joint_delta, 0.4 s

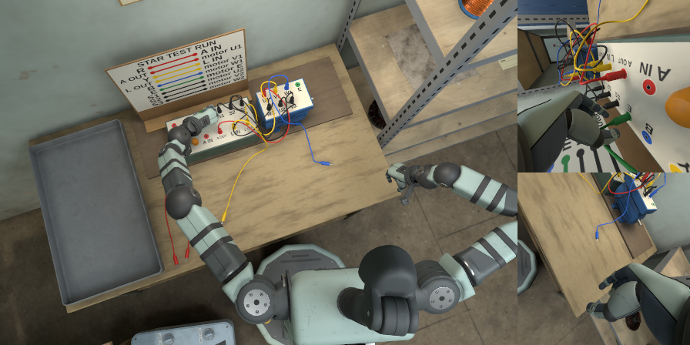R joints 120 64 50 127 56 5 -62, 383 -255 971, -28 -16 -94, 80 50 -33, 17, tips 13 18 105, 13 60 106, 5 36 62, -8 34 55. L joints 97 37 16 53 -36 -20 -113, 682 349 953, 70 13 -70, -19 98 -1, 14, tips 13 -21 104, 13 -58 105, 6 -37 62, -8 -34 55. Torso joints 813. Base. Camera 135 201 2268, 24 -1 -97, -6 -100 0

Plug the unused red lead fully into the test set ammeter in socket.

R497500499499497503498499t500500500i500500500m500500500r500500500 L612537453670533550434504t500503500i500498500m500500500r500500500 T502 B500500500
